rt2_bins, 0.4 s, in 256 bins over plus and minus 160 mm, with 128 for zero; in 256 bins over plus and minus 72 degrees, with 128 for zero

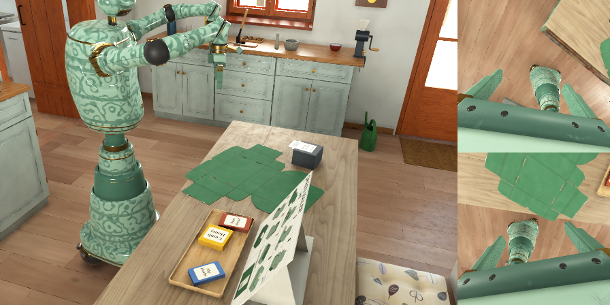R 500 -270 397, 0 0 -100, 0 -100 0, 110. L 497 271 391, -1 1 -100, 0 -100 -1, 110. Base. Camera 389 -1813 893, 9 88 -47, 100 -9 4

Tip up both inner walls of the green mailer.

0 128 128 128 128 128 128 0 128 128 128 128 128 128 0 138 138 120
